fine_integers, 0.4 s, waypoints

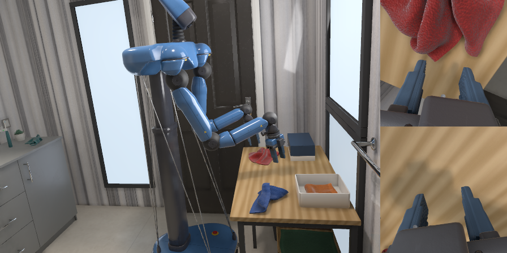R 534 -31 99, 17 6 -98, -58 -80 -15, 46. L 362 297 79, 18 5 -98, -95 -26 -19, 46. Base. Camera 639 -1604 712, -34 91 -25, 94 32 -11
53413,-3128,9940,-28667,9504,-2198,4635,36213,29727,7852,-23709,18125,-1657,4590,0,0,0

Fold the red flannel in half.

46060,9717,5917,-30470,3321,-514,4635,33624,27544,5655,-23399,19824,-829,4590,1,15,2
